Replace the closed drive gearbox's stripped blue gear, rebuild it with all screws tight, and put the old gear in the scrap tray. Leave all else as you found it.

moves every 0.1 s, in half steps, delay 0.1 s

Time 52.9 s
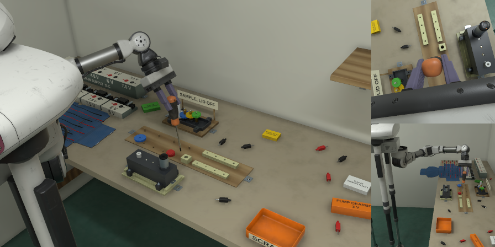C533 R481682543542585467439500421032e379646516

hold
R502502499
R500506500
R500510500
R500510500
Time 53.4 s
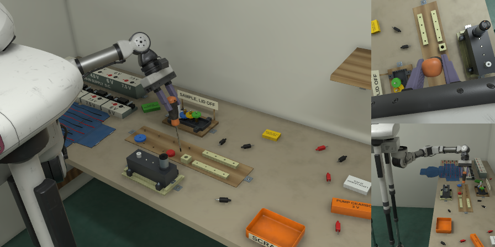C533 R481683544542585467439500421032e379646516

R500510500
R500508500
R500508500
R500510500
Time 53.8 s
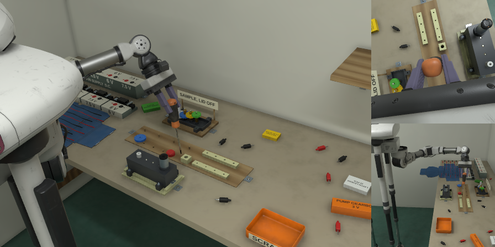C533 R481685543542584467439500421032e379647516

R500510500
R500500500
hold
hold
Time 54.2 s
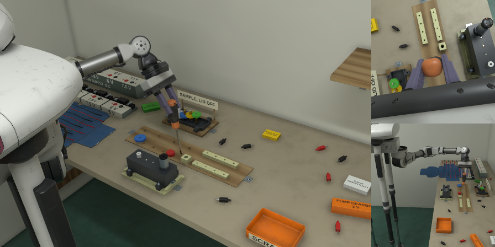C533 R481686544542584467439500421032e379648516

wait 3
R500502500
R499504503
R492506506
R486508511504498503500
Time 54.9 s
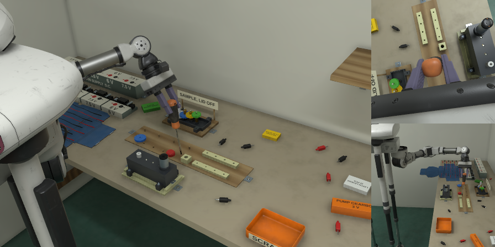C533 R480686544542584467438500421032e379648516

R481512516511498513500
R480512519520500523500
R485512514523500529500
R487510511523500529500
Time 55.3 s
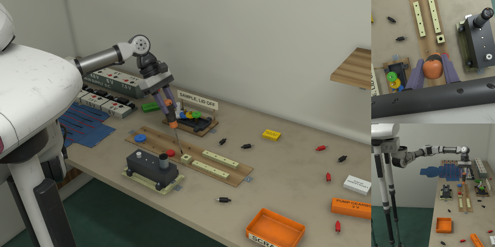C533 R477687546535590473439500421033e379644516

R492506506515500517500
hold
R499502503501500502500
hold
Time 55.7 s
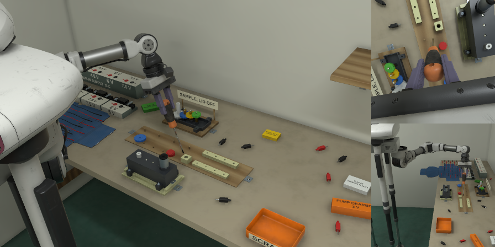C533 R475688548523596482439500421032e381637516

hold
R502490499502500499490
R502478499503502501490
R508470498504514505490
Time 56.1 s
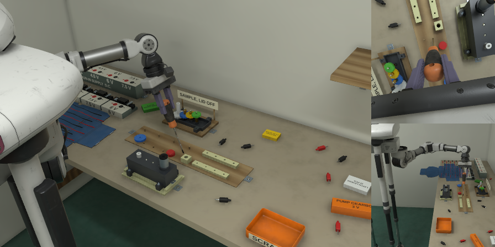C533 R475687548523596483439500421032e381636516

R520472499505532506500
R531476505508564507500
R537476507512596505500
R533476499512610503500
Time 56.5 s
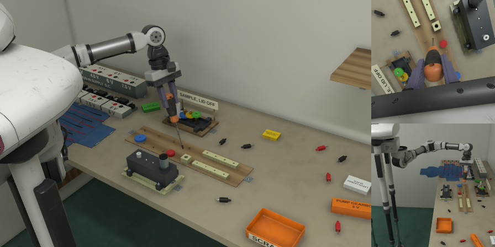C533 R479682548514597482421500438031e390633518

R524478490512614501500
R513480480513614498500
R503482474513614496500
R490488469512612492500e481476494
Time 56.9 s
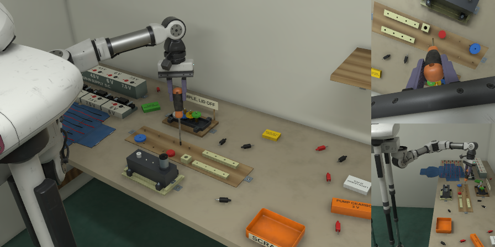C533 R484677546497599488403500526031e402630519

R475494468509612491500e461480492
R465496468506614490500
R459498471505614488500
R457500476504614489500
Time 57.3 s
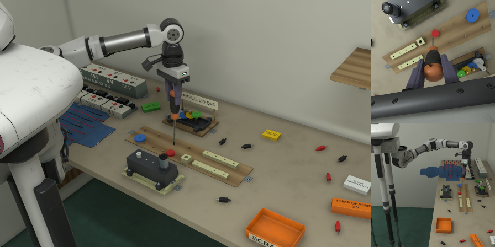C533 R480675540496600497445500583031e395628518

R457498481501614493500
R461498484500614496500
R462500485499614498500e461500488
R462500485499614498500e462492485
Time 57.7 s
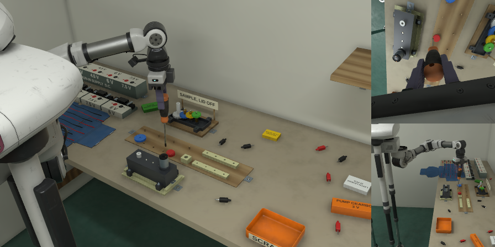C533 R471675535500600500524500597031e383632516

R460498486500614500500
R463498487500614500500e464498486
R463500487500614500500e463494484
R464500486500614500500e464504486
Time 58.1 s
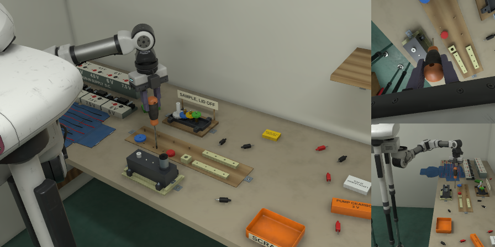C533 R463675532500600500588500547031e375632513

R465500488499614498500e465498484
R471500490499614498500e470490484
R477498489502612499500
R482498491502604499500
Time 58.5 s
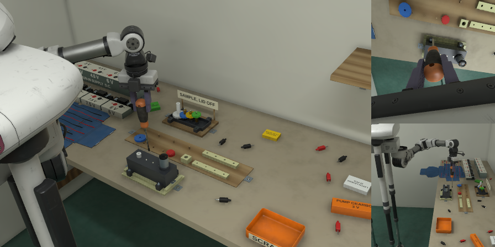C533 R455675530500600500591500458031e367632509

R486500494500592500500
R491500495500564500500
R496500495500538500500
hold
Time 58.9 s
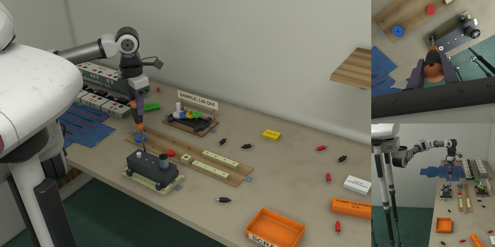C533 R453675528500600500556500417031e366635509

R498500501500504500500
hold
hold
R501508502500494500500
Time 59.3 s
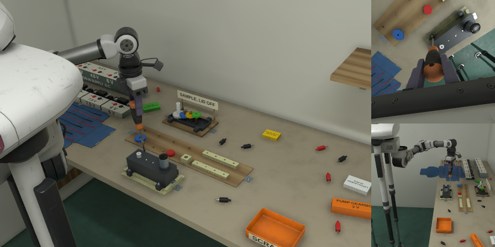C533 R452675528500600500550500413031e365636509

R502516504500490500500
R502518504500490500500
R501516502500494500500
R502512499500496500500
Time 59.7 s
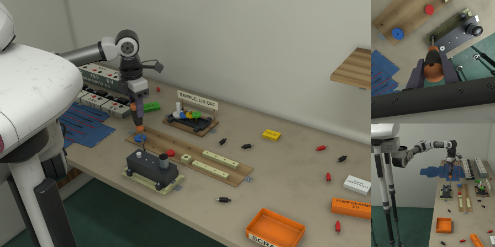C533 R453678529500600500555500416031e365637509

R501508497500488500500
R501504497500456500500
R503502496500422500500
R507502496498396501500
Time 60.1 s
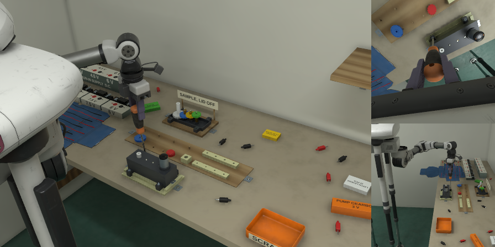C533 R453680528500600500572500430031e365636509

R507500496498384501500
R508500498498378501500
R509500500497376499500
R510500502497376499500
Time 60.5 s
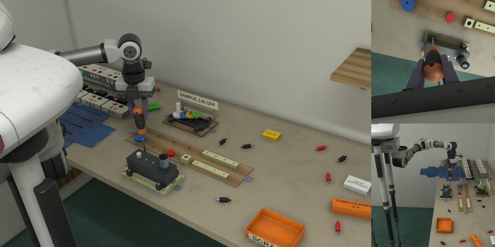C533 R454680528499600500600501507031e366629508

R510500502499376498500
R508500503499378498500
R507502505499378498500
R505502506499376498500
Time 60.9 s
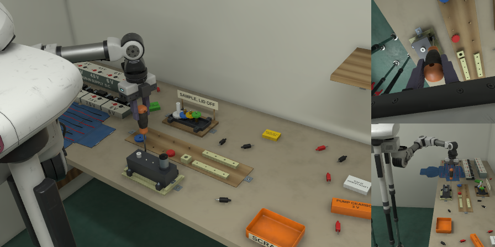C533 R455680529499600500557501582031e368622507

R504502507499376498500
R502502508499376498500e499488494
R502502508499376498500e496500497
R499504507502378499500e496496495
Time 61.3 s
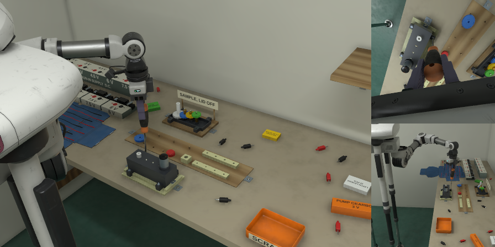C533 R456680530499600499471501596031e369618506

R496504506502378499500e493508499
R495504504502376499500
R494504505500376500500e488512499
R495504503500376500500e490508498
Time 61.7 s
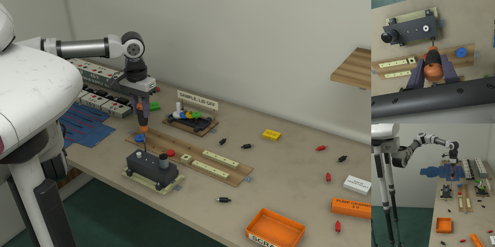C533 R455680531499600499412500547031e368617506

R494504501500376500500e490498494
R493506499502378499500e488504495
R494506496500378500500e488502495
R494506496500376500500e490510498
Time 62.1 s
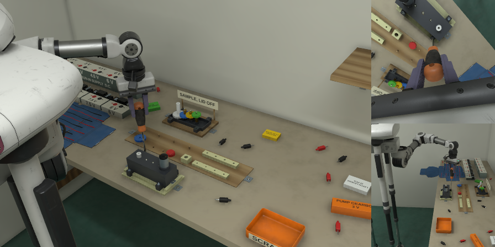C533 R453680531500600500408500461031e367618505

R496506495500384500500e492506497
R498506496500426500500
R500506500500472500500
hold
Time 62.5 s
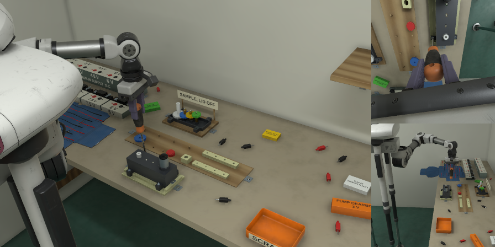C533 R452680530500600500460500408031e365617504

hold
R501494502501550497500
R504482505501600497500
R505484506501622497500
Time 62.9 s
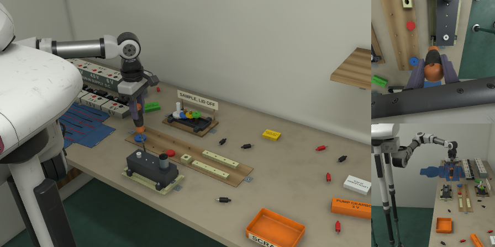C533 R453680530500600500451500413031e365618504

R504494505501624497500
R506502504502624499500
R507502501502624499500e507536514
R506500499502622499500
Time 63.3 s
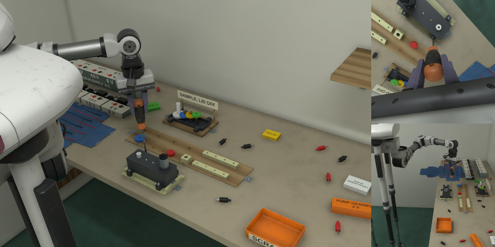C533 R454678531500600500400500495031e366627508

R506500499502622499500
R507500496502622499500
R506500495500624500500
R504498494499624498500
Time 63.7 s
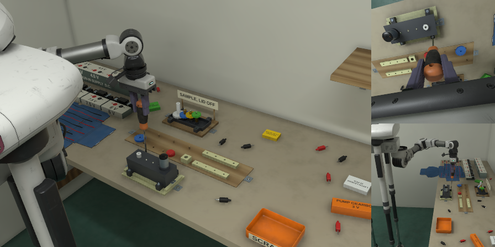C533 R455678531500600500425500566031e367631509

R501500493499622498500e500500500
R501500493502622499500
R501498493502624499500
R498500492499624498500e499496498
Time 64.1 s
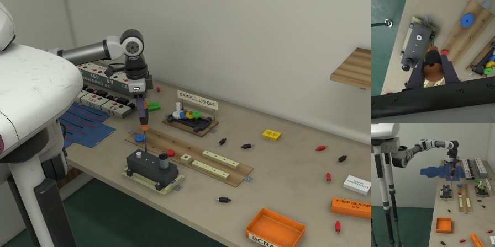C533 R456678529500600500516500599031e368634510

R496500493499624498500e493488495
R493498495502622499500
R494500496502622499500e492504497
R495502498500624500500e494496496
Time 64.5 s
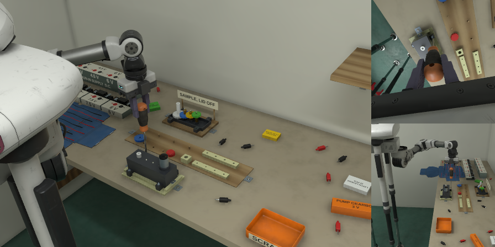C533 R455678528500600500581500558031e367634510

R493502499500624500500
R493504499499624498500e496516500
R494506501499614498500e490490494
R496508502502564499500
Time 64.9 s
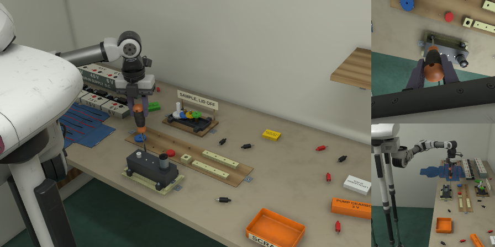C533 R454679528500600499593500463031e366634509

R500508500502504499500
R502508499500452500500
R506508499498416501500
R508506498498394501500
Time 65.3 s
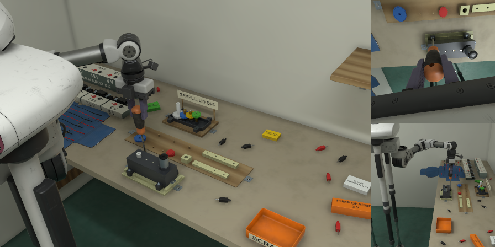C533 R453680528500600500592500460031e365632508

R509506500500382500500
R508506503500378500500
R509506505499376498500
R507506505499376498500e503486496
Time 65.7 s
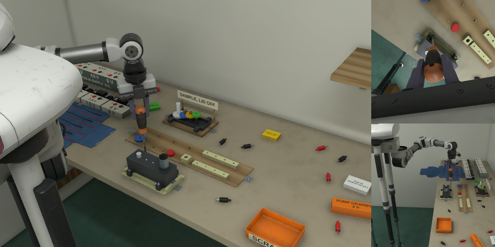C533 R455680528499600500587501550031e367624508

R507506505500384500500
R506506504500426500500
R503506501501470497500
hold
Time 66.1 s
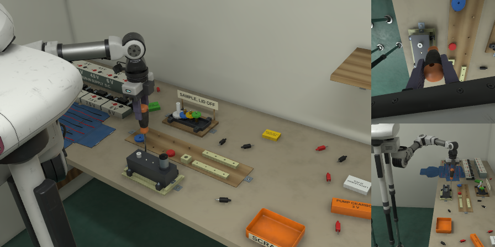C533 R456680529498600500540501592031e368622507

hold
R502506504499450498500
R501506506499400498500
R499506507500378500500
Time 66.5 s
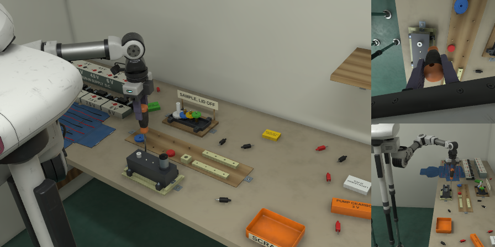C533 R456680529499600500525500597031e368621507

R498506505500378500500e497500499
R498506505500376500500
R496506506500376500500e495514503
R495506504500376500500e496508500
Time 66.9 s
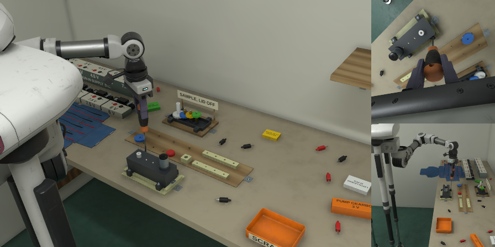C533 R455680530500600500441500581031e368617505

R495506503500376500500e494500496
R495506503500376500500e492504497
R494506501500376500500
R496506500500376500500e493508499
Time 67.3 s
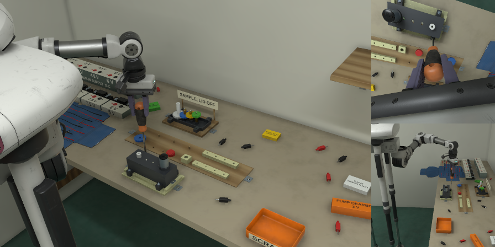C533 R454680531500600500400500493031e367617505

R496506497500374500500e493508499
R496506497501374502500e494510501
R496504497500384500500e495504498
R499504498500426500500
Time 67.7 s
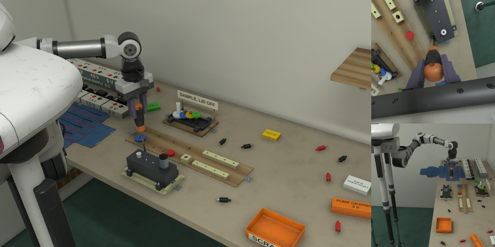C533 R453680530500600500435500424031e366618505

R500504500500470500500
R500504500
hold
R500502500500510500500
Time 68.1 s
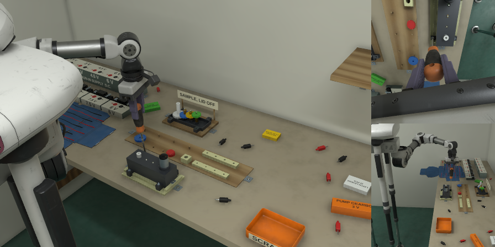C533 R453680530500600500463500407031e366617504

R501492502502550499500
R503482505502596499500
R504486505499618498500
R506496504499622498500e503542516
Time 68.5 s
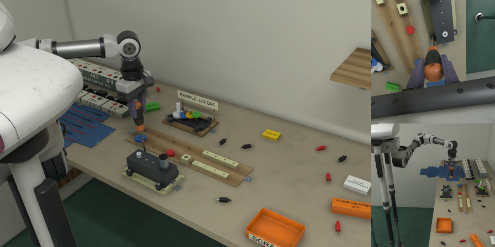C533 R453678531500600501433500425031e365620505

R506502504502624499500
R507502501502624499500
R506500499502622499500
R505500497499622498500
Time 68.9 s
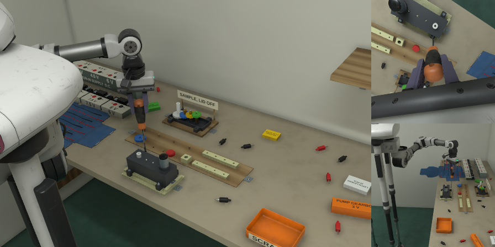C533 R454678531500600500400500505031e366627508

R505500496499624498500
R505500496500624500500
R504500494502624499500e504514505
R502500495501624497500e502496499
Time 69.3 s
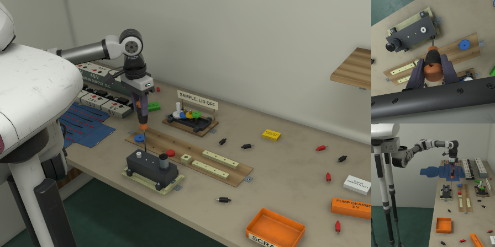C533 R455678531500600500442500581031e368633510

R501498493499622498500
R499498494500622500500e501506502
R497500495502624499500e496494497
R497500495501624497500
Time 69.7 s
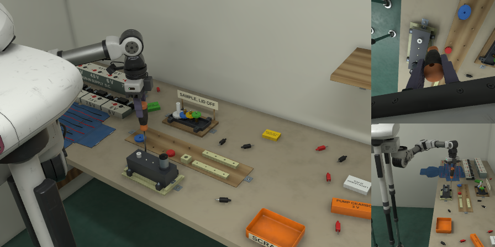C533 R455678529500600500527500596031e368634510

R496500495499624498500
R494500496500624500500e496492495
R495502498500622500500
R493502499502622499500e495506498
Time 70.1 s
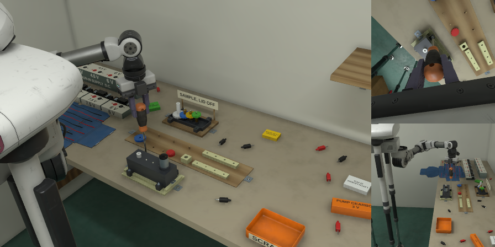C533 R455678528500600500592500538031e367634509

R494504501501624497500e494498496
R495504503500614500500e493486495
R498506501500564500500
R500510500500506500500
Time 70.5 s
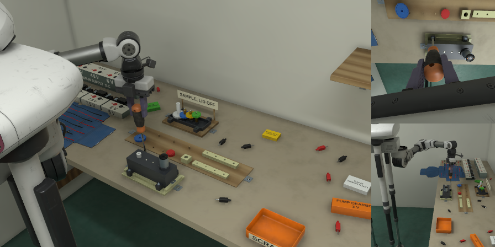C533 R453679528500600500586500449031e365633509

R502510499500452500500
R504506498500416500500
R506506499500394500500
R507506501500382500500
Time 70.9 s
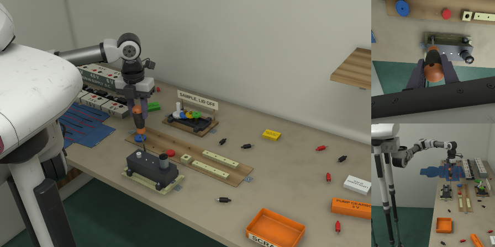C533 R454680528500600500597500476031e365631508

R507506501498376501500
R506506504498374501500
R506506504500374500500e506488499
R506506504500374500500
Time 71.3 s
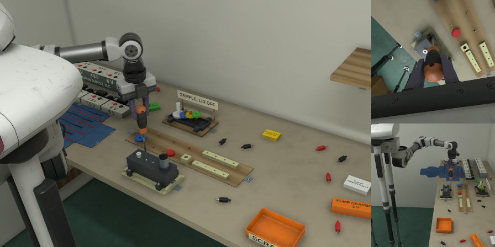C533 R455680528500600500581500559031e366625507

R505506506500376500500
R504506507500376500500
R501506506500374500500
R499506507500374500500e498492496
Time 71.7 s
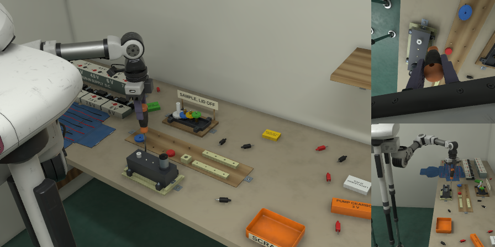C533 R455680529500600500505500600031e368620506

R499506507500376500500e497502499
R498506505500376500500e496498497
R495506504500374500500e495504498
R495506503500374500500
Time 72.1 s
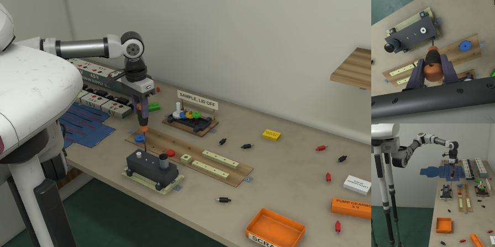C533 R455680531500600500418500557031e367618505

R495506503500376500500e493508499
R494506501500376500500e493508499
R495506498500374500500e494502496
R495506498500374500500e493508499
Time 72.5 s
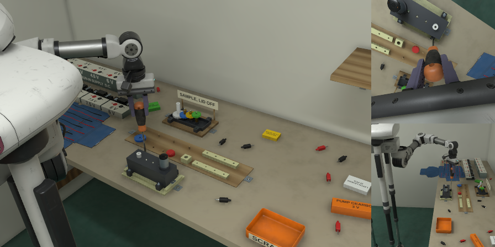C533 R454680531500600500402500483031e367618505

R496506497500376500500e496508500
R496504497498384501500
R498504496500424500500
R499504498500468500500
